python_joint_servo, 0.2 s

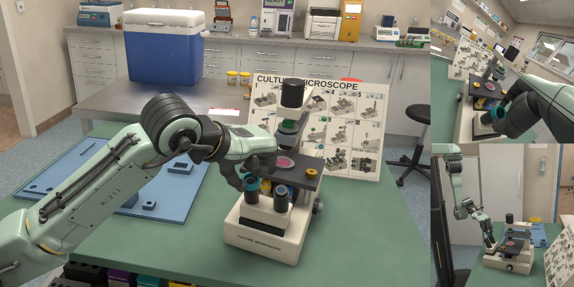R joints 69 1 127 16 -73 -8, 339 -452 198, 27 -22 -94, 51 -79 34, 17, tips 20 30 149, 20 79 150, 8 54 76, -13 51 68. Torso joints 743. Camera -233 -367 561, 89 -2 -45, -1 -100 3
arm.servo_j([1.212, 0.014, 2.218, 0.275, -1.273, -0.143])
arm.gripper.move(0.017)
arm.move_thumb(0.020, 0.030, 0.149)
arm.move_index(0.020, 0.079, 0.150)
arm.move_middle(0.008, 0.054, 0.076)
arm.move_ring(-0.013, 0.051, 0.068)
torso.move(0.743)

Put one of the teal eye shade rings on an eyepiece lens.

arm.servo_j([1.211, 0.011, 2.214, 0.275, -1.265, -0.145])
arm.gripper.move(0.002)
arm.move_thumb(0.021, 0.041, 0.147)
arm.move_index(0.022, 0.070, 0.148)
arm.move_ring(-0.013, 0.051, 0.067)
